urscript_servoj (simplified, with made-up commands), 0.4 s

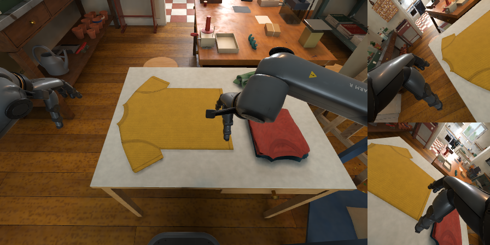R joints 46 70 -40 132 -129 84 -114, 475 -126 932, 0 0 -100, 100 0 0, 96, tips 17 -13 122, 29 106 123, 6 107 125, -18 107 121. L joints -7 62 13 136 52 -82 33, 496 354 966, 0 0 -100, -100 0 0, 96, tips 17 13 122, 29 -106 123, 6 -107 125, -18 -107 121. Torso joints 606. Base. Head 0 52. Camera 148 1 1354, 60 0 -80, 0 -100 0
right: servoj([0.7984, 1.2285, -0.6910, 2.2960, -2.2471, 1.4593, -1.9963])
right: rq_move(0)
right: set_thumb([0.017, -0.013, 0.122])
right: set_index([0.029, 0.106, 0.123])
right: set_middle([0.006, 0.107, 0.125])
right: set_ring([-0.018, 0.107, 0.121])
left: servoj([-0.1181, 1.0817, 0.2210, 2.3798, 0.9054, -1.4265, 0.5809])
left: rq_move(0)
left: set_thumb([0.017, 0.013, 0.122])
left: set_index([0.029, -0.106, 0.123])
left: set_middle([0.006, -0.107, 0.125])
left: set_ring([-0.018, -0.107, 0.121])
set_torso([0.606])
set_base([0.000, 0.000, 0.0000])
set_head([-0.0009, 0.9061])

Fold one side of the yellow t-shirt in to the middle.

right: servoj([0.7870, 1.2308, -0.6991, 2.2928, -2.2605, 1.4441, -1.9968])
right: rq_move(41)
right: set_thumb([0.017, -0.001, 0.124])
right: set_index([0.028, 0.094, 0.125])
right: set_middle([0.006, 0.094, 0.125])
right: set_ring([-0.017, 0.094, 0.121])
left: servoj([-0.1332, 1.0735, 0.1958, 2.4035, 0.8717, -1.4180, 0.6030])
left: rq_move(40)
left: set_thumb([0.017, 0.002, 0.124])
left: set_index([0.028, -0.094, 0.125])
left: set_middle([0.006, -0.094, 0.125])
left: set_ring([-0.017, -0.094, 0.121])
set_head([0.0011, 0.9059])
